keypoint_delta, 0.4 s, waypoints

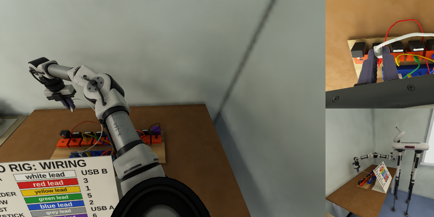R -492 475 469, 0 100 -3, 98 1 20, 11. Base. Camera 1482, 0 72 69, 100 0 0

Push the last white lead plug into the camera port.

R476502427487496535459496545 B500500500
